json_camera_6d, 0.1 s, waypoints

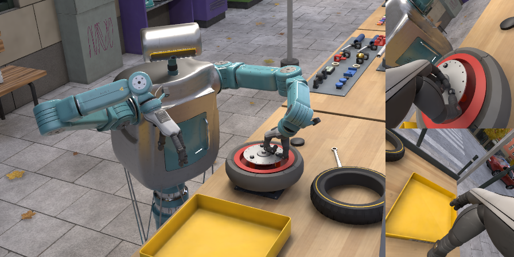R -61 74 1578, 8 89 44, 61 31 -73, 96, tips 15 -12 123, 21 106 124, 4 106 125. L 281 96 1811, 6 90 44, 63 30 -71, 9, tips 18 -30 106, 18 -64 108, 6 -43 74. Base. Camera 1020, -8 -90 -44
{"right": {"position": [-0.061, 0.074, 1.578], "rotation": [0.792, -0.324, 0.518, 0.606, 0.309, -0.733], "gripper": 0.096, "thumb": [0.015, -0.012, 0.123], "index": [0.021, 0.106, 0.124], "middle": [0.004, 0.106, 0.125]}, "left": {"position": [0.281, 0.096, 1.811], "rotation": [0.770, -0.320, 0.551, 0.635, 0.304, -0.711], "gripper": 0.009, "thumb": [0.018, -0.030, 0.106], "index": [0.018, -0.064, 0.108], "middle": [0.006, -0.043, 0.074]}, "base": [0.000, 0.000, 0.000]}

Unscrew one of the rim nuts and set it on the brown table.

{"right": {"position": [-0.061, 0.075, 1.577], "rotation": [0.792, -0.326, 0.516, 0.605, 0.309, -0.734], "gripper": 0.096, "thumb": [0.015, -0.012, 0.123], "index": [0.021, 0.106, 0.124], "middle": [0.004, 0.106, 0.125]}, "left": {"position": [0.282, 0.095, 1.811], "rotation": [0.946, -0.205, 0.252, 0.316, 0.396, -0.862], "gripper": 0.010, "thumb": [0.018, -0.030, 0.106], "index": [0.018, -0.064, 0.108], "middle": [0.006, -0.043, 0.074]}, "base": [0.000, 0.000, 0.000]}
